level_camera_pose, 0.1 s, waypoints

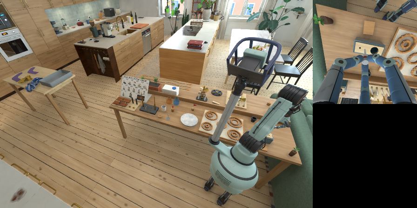R 992 998 777, 0 100 0, -74 0 68, 10, tips 0 -12 146, 12 7 146, -11 7 146. Base. Camera 1236, -3 66 75, 100 5 0
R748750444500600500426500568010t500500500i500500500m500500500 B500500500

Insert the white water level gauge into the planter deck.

R752755446500600501427499568000t499508496i491496496m511494494
